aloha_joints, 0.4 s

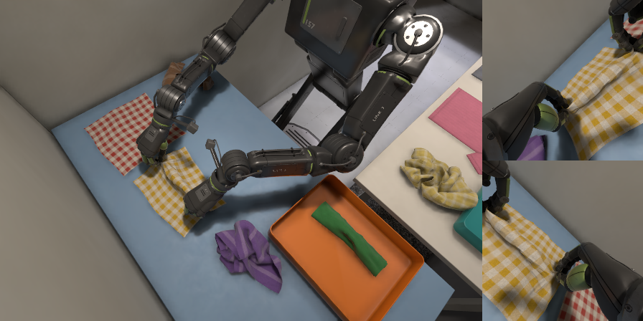R joints 45 9 -33 64 17 -61 17, 656 -106 50, 6 1 -100, 98 18 6, 0, tips 16 42 123, 23 55 125, 6 53 124, -10 43 56, -22 42 51. L joints 48 14 -45 66 23 -59 26, 650 102 48, 6 -1 -100, -98 17 -6, 0, tips 16 -44 121, 24 -57 124, 6 -56 124, -10 -43 56, -22 -42 51. Torso joints 440. Base. Camera 745 349 830, -34 -32 -88, -76 65 5
[0.834, 0.239, -0.778, 1.154, 0.400, -1.038, 0.453, 0.00, 0.016, -0.044, 0.121, 0.024, -0.057, 0.124, 0.006, -0.056, 0.124, -0.010, -0.043, 0.056, -0.022, -0.042, 0.051, 0.779, 0.151, -0.573, 1.123, 0.305, -1.062, 0.297, 0.00, 0.016, 0.042, 0.123, 0.023, 0.055, 0.125, 0.006, 0.053, 0.124, -0.010, 0.043, 0.056, -0.022, 0.042, 0.051, 0.440, 0.000, 0.000, 0.000]

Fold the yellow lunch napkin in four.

[0.842, 0.242, -0.774, 1.172, 0.407, -1.065, 0.452, 0.00, 0.017, -0.052, 0.118, 0.022, -0.051, 0.122, 0.006, -0.051, 0.121, -0.010, -0.044, 0.055, -0.022, -0.042, 0.051, 0.782, 0.155, -0.571, 1.146, 0.307, -1.085, 0.299, 0.00, 0.017, 0.054, 0.119, 0.022, 0.048, 0.123, 0.005, 0.047, 0.121, -0.011, 0.042, 0.056, -0.021, 0.042, 0.051, 0.440, 0.000, 0.000, 0.000]
